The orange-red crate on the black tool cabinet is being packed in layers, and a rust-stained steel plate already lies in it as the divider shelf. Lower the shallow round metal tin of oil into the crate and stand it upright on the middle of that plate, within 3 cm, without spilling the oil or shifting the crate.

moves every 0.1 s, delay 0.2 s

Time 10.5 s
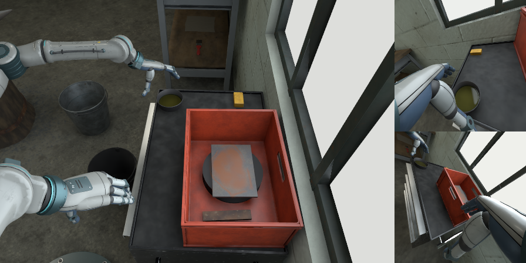C551 R448642316500600500582500558093t515490622i521603619m504605623r487605619l472601598e410603215 L465686457519595476422499437093t515531609i521376605m504374609r487374605l470380583e352632427

L503502502
hold
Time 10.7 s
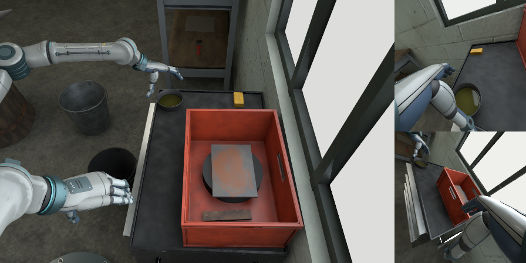C551 R448642316500600500582500558093t515490622i521603619m504605623r487605619l472601598e410603215 L467688458519595476423499437093t515531609i521376605m504374609r487374605l470380583e356632426

hold
L500501500
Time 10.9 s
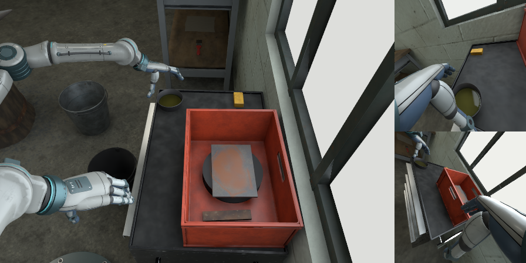C551 R447642316500600500582500558093t515490622i521603619m504605623r487605619l472601598e410603215 L467688458519595476423500437093t515531609i521376605m504374609r487374605l470380583e357632426

L501504501
L502509503
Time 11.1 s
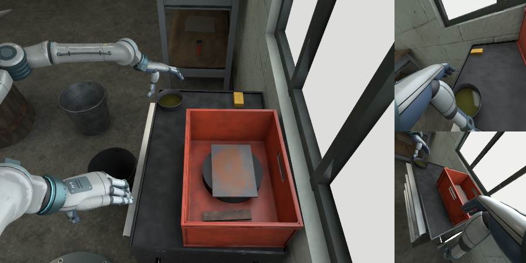C551 R447642316500600500582500558093t515490622i521603619m504605623r487605619l472601598e410603215 L467688458519595476423500437093t515531609i521376605m504374609r487374605l470380583e357632426

L504517504
L505524504
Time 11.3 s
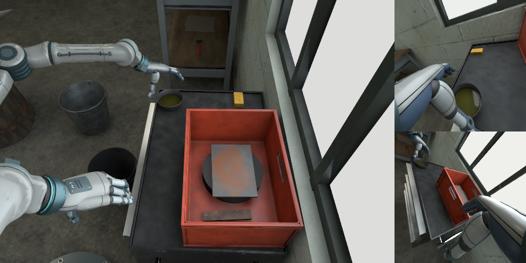C551 R447642316500600500582500558093t515490622i521603619m504605623r487605619l472601598e410603215 L468689458520595476423500436093t515531609i521376605m504374609r487374605l470380583e357632426

L504527503
L502525502500500499500e505512501
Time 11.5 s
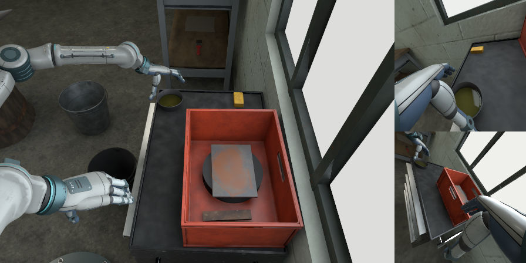C551 R447642316500600500582500558093t515490622i521603619m504605623r487605619l472601598e410603215 L469694459519595476423500437093t515531609i521376605m504374609r487374605l470380583e359633426

L501520501
L500516501
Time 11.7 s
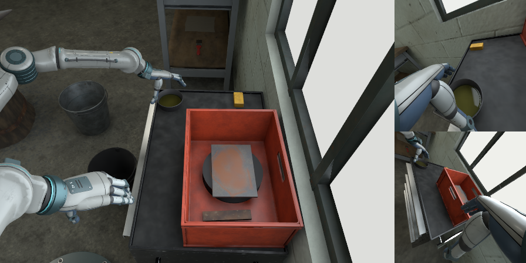C551 R448642316500600500582500558093t515490622i521603619m504605623r487605619l472601598e410603215 L469700460519595476423500437093t515531609i521376605m504374609r487374605l470380583e361635425

L500511500
L500506500
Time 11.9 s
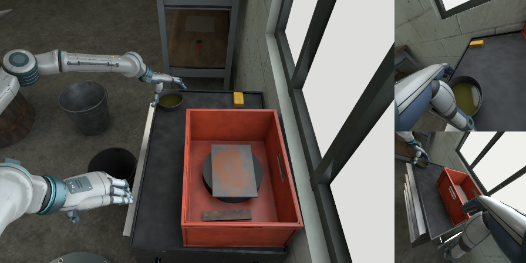C551 R447642316500600500582500558093t515490622i521603619m504605623r487605619l472601598e410603215 L470704460520595476423500437093t515531609i521376605m504374609r487374605l470380583e362637426

L500503500
hold
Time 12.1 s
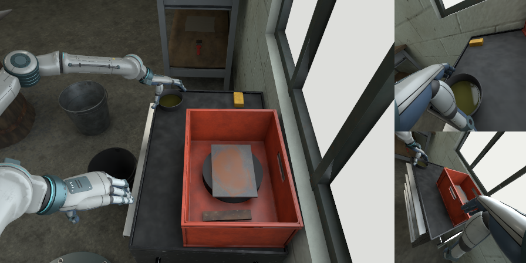C551 R447642316500600500582500558093t515490622i521603619m504605623r487605619l472601598e410603215 L470706460520595476423500437093t515531609i521376605m504374609r487374605l470380583e362638426

hold
hold
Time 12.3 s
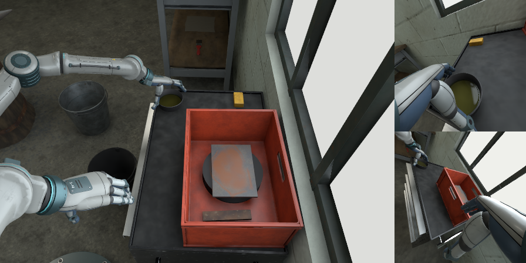C551 R447642316500600500582500558093t515490622i521603619m504605623r487605619l472601598e410603215 L469706460520595476423500437093t515531609i521376605m504374609r487374605l470380583e363638425

Lt500496505i500507505m500506505r500505504l501504505
hold
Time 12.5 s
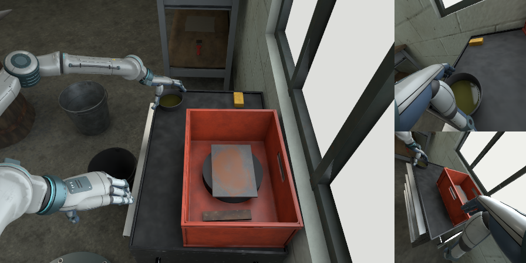C551 R447642316500600500582500558093t515490622i521603619m504605623r487605619l472601598e410603215 L469706460520595476423500437093t515531609i521376605m504374609r487374605l470380583e363638425

Lt500497503m500506504r500505504l501505505
Lt500495503i500505504m500506504r500505504l501505505
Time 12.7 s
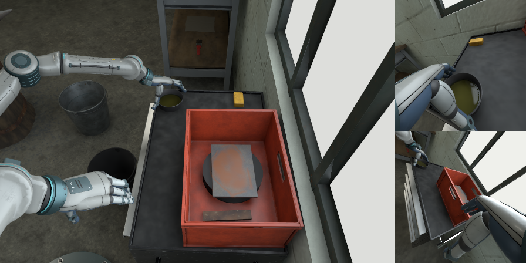C551 R447642316500600500582500558093t515490622i521603619m504605623r487605619l472601598e410603215 L469706460520595476423500437093t515530612i521379608m504377611r487376607l470382585e363638425

Lt500495502i500504503m500506504r500505504l501504504
Li500505503r500505504l501504503
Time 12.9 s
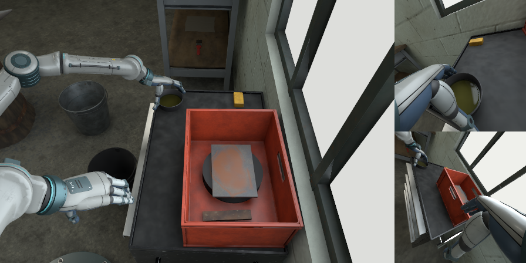C551 R447642316500600500582500558093t515490622i521603619m504605623r487605619l472601598e410603215 L469706460520595476423500437093t515528613i521382610m504380614r487379609l471385588e363638425

Lt500500501i500506503m500505503r500505504l500505504
Lt500504497i500505503m500505503r500506504l500505504
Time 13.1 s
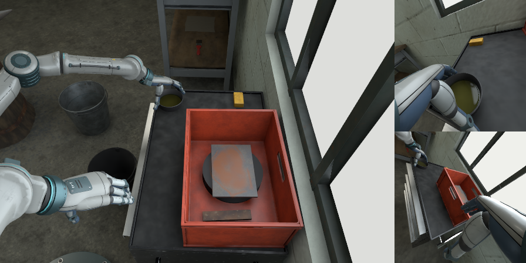C551 R447642316500600500582500558093t515490622i521603619m504605623r487605619l472601598e410603215 L469706460520595476423500437093t515525615i521385612m504384617r487382612l472388591e363638425

Li500500501m500505503r500507504l500505504
Li500497499m500504503r500508504l500505504
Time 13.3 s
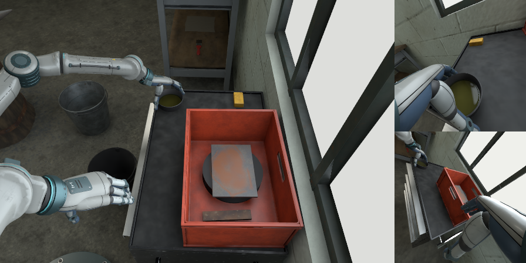C551 R447642316500600500582500558093t515490622i521603619m504605623r487605619l472601598e410603215 L470706460520595476423500437093t515523616i521388614m504387618r487385614l472391593e363638425

Lm500504502r500507503l500505503
Lm500505502r500501500l500505503
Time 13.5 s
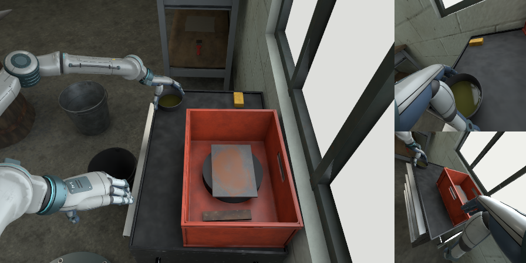C551 R447642316500600500582500558093t515490622i521603619m504605623r487605619l472601598e410603215 L470706460520595476423500437093t516523615i521388615m504390620r487390617l472394595e363638425

Lm500505501l500504503
Lm500504501l500502501
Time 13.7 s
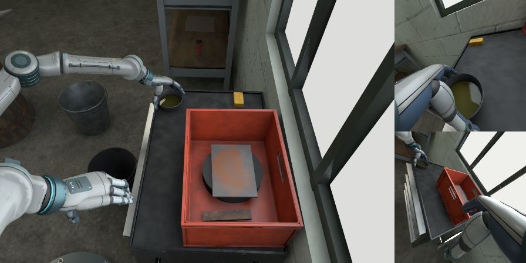C551 R447642316500600500582500558093t515490622i521603619m504605623r487605619l472601598e410603215 L469706460520595476423500437093t515523615i521386613m504392621r487394619l472397597e363638425

Lt500500501i500504502m500499500r500498499l499500500
Lt500489504i500508503m500501500r500499500l500499500
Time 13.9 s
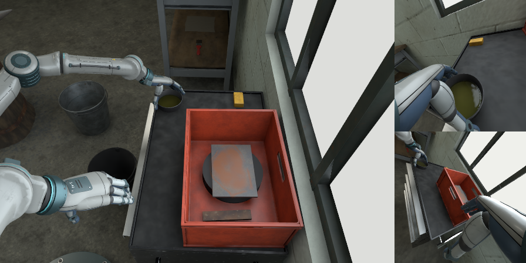C551 R447642316500600500582500558093t515490622i521603619m504605623r487605619l472601598e410603215 L470706460520595476423500437093t515523615i521386613m504395622r487392618l472400599e363638425

Lt500480506i500512504m500504500r500501500
Lt501474506i500513504m500508501r500502501
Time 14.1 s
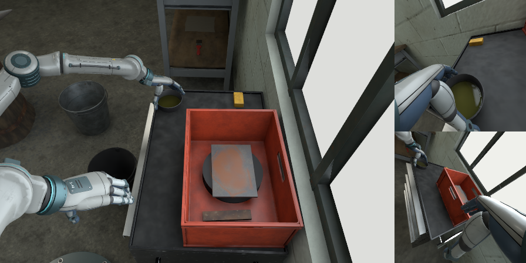C551 R447642316500600500582500558093t515490622i521603619m504605623r487605619l472601598e410603215 L469706460520595476423500437093t515523616i521388614m504395622r487391617l472399599e363638425

Lt501478504i499512504m500509502r500503501l500501501
Lt501479503i499514505m500511502r500501500l500503502
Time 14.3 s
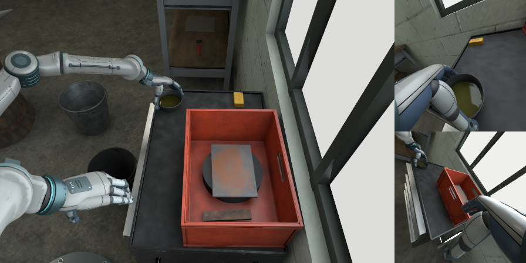C551 R447642316500600500582500558093t515490622i521603619m504605623r487605619l472601598e410603215 L469706460520595476423500437093t515513619i521393616m504396622r487392617l472399599e363638425

Lt500480503i499516505m500512502r500501500
Lt498482502m501513501r500507502
